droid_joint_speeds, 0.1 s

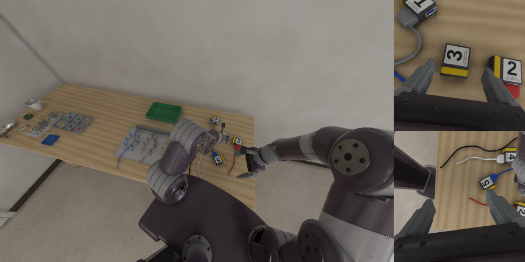R joints -17 8 26 121 47 36 34, 303 -17 1115, -14 40 -90, 86 50 9, 94. L joints -8 50 88 7 -123 10 -46, 588 151 865, 65 6 -75, 10 -100 0, 86. Torso joints 854. Base. Camera 5 38 1720, 50 30 -82, 51 -86 0

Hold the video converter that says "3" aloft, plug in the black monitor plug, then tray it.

[0.00, 0.00, 0.00, 0.00, 0.00, 0.00, 0.01, 0.00, 0.04, 0.35, -0.03, -0.32, -0.12, -0.02, 0.08, 0.09, -0.001, 0.000, 0.000, 0.00]
